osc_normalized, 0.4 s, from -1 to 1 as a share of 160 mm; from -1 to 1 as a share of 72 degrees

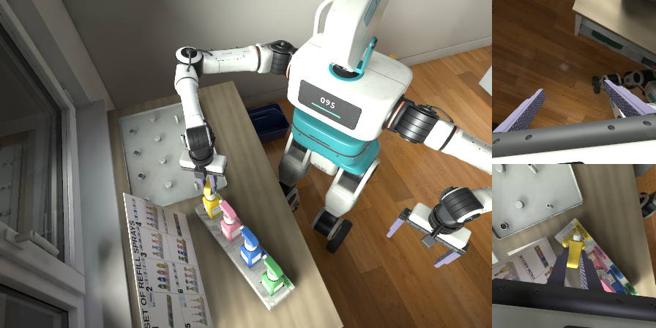R 498 -191 220, 0 0 -100, -45 89 0, 23. L 299 410 254, 0 0 -100, 0 -100 0, 128. Base. Camera 839 264 1168, -43 -36 -83, -63 78 -2

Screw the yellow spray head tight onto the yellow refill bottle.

[-0.002, -0.001, -0.003, 0.002, -0.002, -0.661, 1.00, 0.000, 0.000, 0.000, 0.000, 0.000, 0.000, -1.00, 0.000, 0.000, 0.000]
